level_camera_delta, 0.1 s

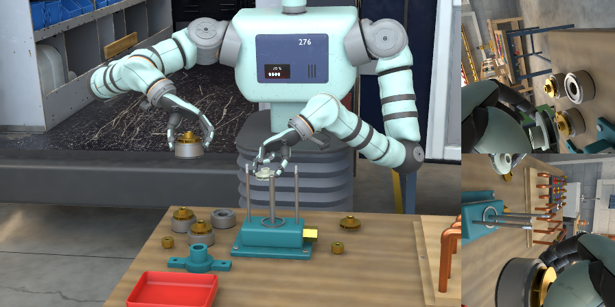R -106 436 1344, 2 77 -64, 100 0 2, 53, tips 13 7 104, 18 73 105, 4 72 105. L 62 548 1460, -29 66 -70, 92 0 -38, 22, tips 10 -18 104, 13 -68 104, 5 -38 52. Base. Camera 673, -1 32 95, 100 4 0

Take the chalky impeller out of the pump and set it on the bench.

R500499500500500500485t501519498i500486499m501494499 L500547500500500500486t508456476i507551473m500500500 B500500500
